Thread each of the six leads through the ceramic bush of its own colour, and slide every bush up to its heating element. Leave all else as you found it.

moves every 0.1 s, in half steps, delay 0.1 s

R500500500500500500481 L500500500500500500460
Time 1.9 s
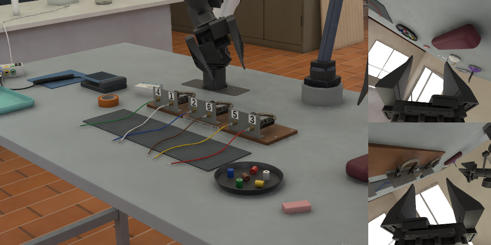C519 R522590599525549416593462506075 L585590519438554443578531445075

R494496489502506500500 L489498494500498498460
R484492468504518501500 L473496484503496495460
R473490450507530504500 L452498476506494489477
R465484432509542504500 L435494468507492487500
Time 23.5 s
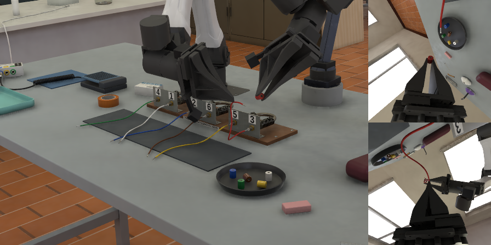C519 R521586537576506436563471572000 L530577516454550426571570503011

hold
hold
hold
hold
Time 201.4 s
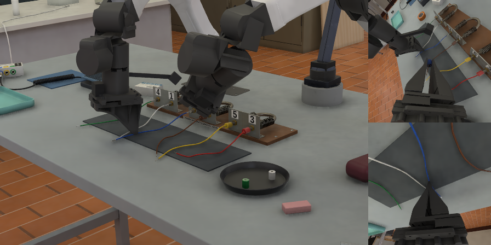C519 R467615566489599495538500408000 L498581551448555566577563508011

R530430514483454482500 L510472490
R532428504477448483500 L510470490
R527438497473444484500 L509464487499502514500
R524454493471444484500 L509462487
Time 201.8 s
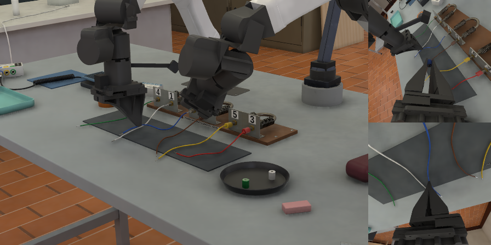C519 R470608566496599486555490417000 L499582550448554566577563508011

R524466493471442484500 L511462488499500514500
R531470500475442481500 L510464490499500514500
R537470508478442479500 L512464490
R536464503475442481500 L512464490
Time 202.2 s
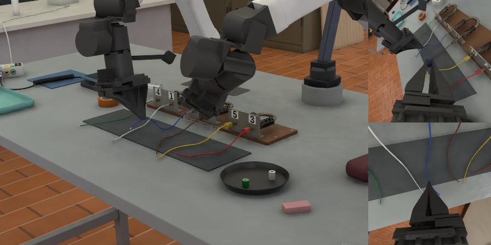C519 R473606565507597479570480432000 L500582549448554566577564509011

R533464500475442481500 L511464488499500514500
R533474500476442479500 L511464488
R532484502478442477500 L513464488499500514500
R531486498478444477500 L513466488
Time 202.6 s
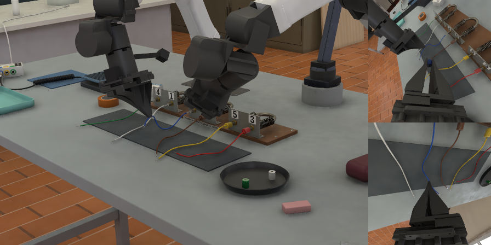C519 R477605565523594473584467456000 L501581548447553566576564510011

R531482496476444479500 L512466490499500514500
R533474497471446480500 L510466492502500513500
R535466499466448485500 L507466495504498511500
R530466494459450490500 L504468503
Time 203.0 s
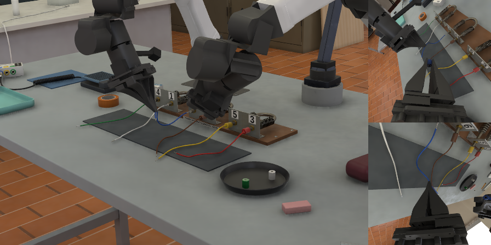C519 R481602564535588469589458482000 L502581547447552567576564511011

R523466486454454495500 L500468508504500511500
R523464486450456496500 L498468512
R522462482444456497500 L493466515
R520460480440454496500 L493468515
